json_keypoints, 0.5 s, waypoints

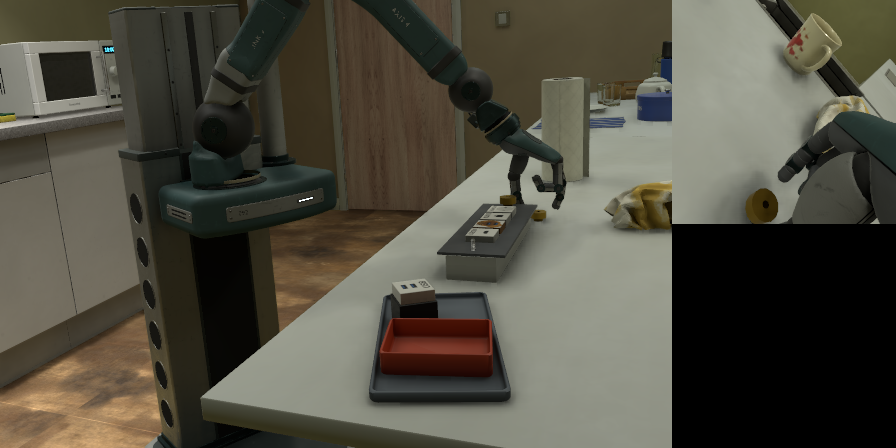R 455 405 34, 0 0 -100, 72 70 0, 29, tips 15 16 124, 15 77 126, 6 43 74. Base. Camera 1216 -565 318, -80 55 -24, 58 81 -8
{"arm": {"points": [455.2, 405.1, 153.9, 437.8, 388.0, 33.9, 473.0, 422.4, 34.0], "thumb": [15.0, 16.1, 124.4], "index": [14.9, 77.1, 125.6], "middle": [6.0, 43.5, 74.1]}, "base": [0.0, 0.0, 0.000]}

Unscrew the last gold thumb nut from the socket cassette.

{"arm": {"points": [453.2, 378.3, 206.9, 435.2, 361.7, 86.9, 472.0, 395.1, 87.0], "thumb": [14.8, 15.1, 124.6], "index": [14.8, 77.2, 125.6], "middle": [6.0, 43.5, 74.3]}}
